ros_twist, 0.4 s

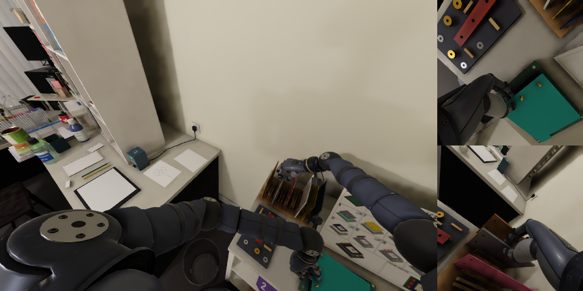R 672 -22 157, 8 6 -99, 10 99 7, 5, tips 15 37 125, 24 56 126, 6 57 125, -10 40 66, -22 39 60. L 382 -210 49, -16 -78 -61, -13 -60 79, 4, tips 14 -38 124, 23 -58 125, 5 -56 127, -10 -43 56, -22 -42 51. Base. Camera 125 41 739, 67 37 -64, 48 -88 0

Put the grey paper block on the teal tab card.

right_twist: {linear: {x: 0.000, y: 0.000, z: -0.002}, angular: {x: 0.00, y: 0.00, z: 0.00}}
right_gripper: {position: 0.000}
right_thumb: {thumb_x: 0.000, thumb_y: 0.016, thumb_z: -0.005}
right_index: {index_x: -0.001, index_y: -0.005, index_z: -0.002}
right_middle: {middle_x: 0.000, middle_y: -0.010, middle_z: 0.000}
right_ring: {ring_x: 0.000, ring_y: 0.000, ring_z: 0.000}
right_little: {little_x: 0.000, little_y: 0.000, little_z: 0.000}
left_twist: {linear: {x: 0.001, y: 0.024, z: 0.003}, angular: {x: 0.20, y: -0.05, z: 0.01}}
left_gripper: {position: 0.019}
left_thumb: {thumb_x: 0.001, thumb_y: 0.009, thumb_z: 0.000}
left_index: {index_x: 0.000, index_y: -0.006, index_z: 0.000}
left_middle: {middle_x: 0.003, middle_y: -0.009, middle_z: -0.003}
left_ring: {ring_x: 0.001, ring_y: 0.004, ring_z: 0.011}
left_little: {little_x: 0.000, little_y: 0.006, little_z: 0.017}
cmd_vel: {linear: {x: 0.000, y: 0.000}, angular: {z: 0.000}}
